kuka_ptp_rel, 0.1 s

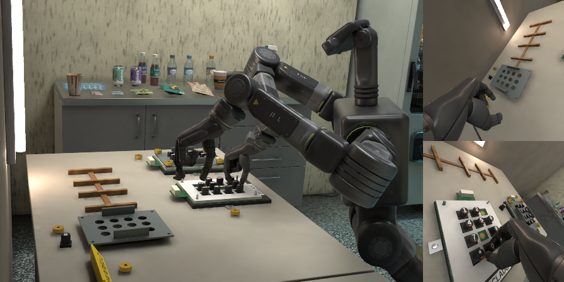R joints 124 11 -111 126 -103 90 -42, 383 -33 41, 0 0 -100, 90 -43 0, 10, tips 16 29 124, 16 64 125, 6 45 63, -10 43 56, -22 42 51. L joints 136 80 -103 115 86 -79 35, 452 371 186, 0 -1 -100, -100 1 0, 19, tips 14 -24 125, 15 -71 126, 7 -44 74, -10 -40 66, -21 -39 59. Torso joints 207. Base. Camera 273 1536 568, 12 -96 -25, -99 -14 6

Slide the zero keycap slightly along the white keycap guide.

R: PTP_REL {A1 0.84, A2 0.39, A3 0.91, A4 -0.05, A5 1.15, A6 0.33, A7 -0.79}
R: GRIP(13.5)
R: SET_thumb({thumb_x 0.0, thumb_y -2.1, thumb_z 0.1})
R: SET_index({index_x 0.0, index_y 2.0, index_z 0.0})
R: SET_middle({middle_x 0.0, middle_y 0.0, middle_z 1.0})
L: GRIP(18.0)
